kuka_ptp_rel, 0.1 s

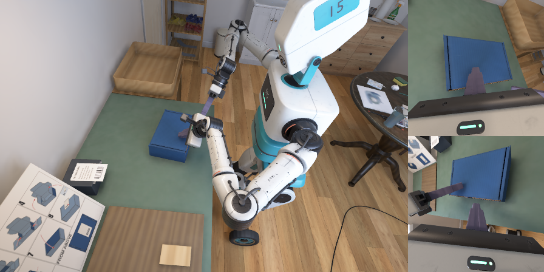R joints 106 47 -102 135 76 -53 106, 389 -35 125, 32 48 -82, -9 -84 -53, 0. L joints 81 50 -86 127 61 -59 84, 468 62 94, 46 -45 -77, -10 -88 45, 0. Torso joints 344. Base. Camera 398 709 826, -3 -67 -74, -99 -8 11

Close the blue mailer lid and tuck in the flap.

R: PTP_REL {A1 0.04, A2 0.02, A3 0.03, A4 -0.19, A5 0.23, A6 0.01, A7 -0.28}
L: PTP_REL {A1 0.14, A2 0.15, A3 0.14, A4 -0.02, A5 0.30, A6 0.02, A7 -0.21}
L: GRIP(0.2)
